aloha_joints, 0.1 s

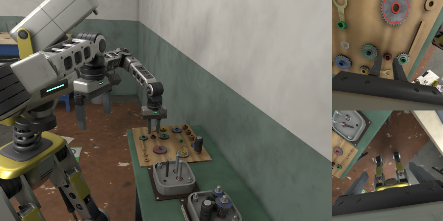R joints 115 24 -81 117 -61 96 -83, 289 -38 288, 0 0 -100, 0 -100 0, 110. L joints 89 93 -108 125 -101 74 -22, 293 387 38, 0 0 -100, -82 -57 0, 28. Torso joints 390. Base. Camera 719 -609 621, -32 86 -40, 93 37 5
[1.553, 1.628, -1.891, 2.178, -1.770, 1.296, -0.388, 0.25, 1.999, 0.411, -1.405, 2.033, -1.066, 1.681, -1.457, 1.00, 0.390, 0.000, 0.000, 0.000]

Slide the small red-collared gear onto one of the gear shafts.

[1.533, 1.620, -1.906, 2.167, -1.787, 1.267, -0.385, 0.25, 1.999, 0.411, -1.405, 2.033, -1.066, 1.681, -1.457, 1.00, 0.390, 0.000, 0.000, 0.000]
